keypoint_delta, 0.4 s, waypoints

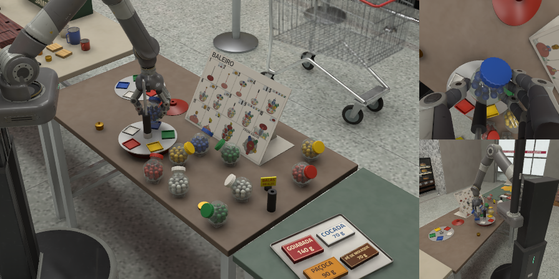R -245 1372 2153, 3 100 -1, 100 -3 0, 71, tips 0 -49 176, 30 34 178, 0 45 178, -30 33 178. Base. Camera 1493, -1 58 82, 100 1 0

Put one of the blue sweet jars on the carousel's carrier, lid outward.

R500517498512498504482500503t500526495i500487497m500487498r500486497 B500500500
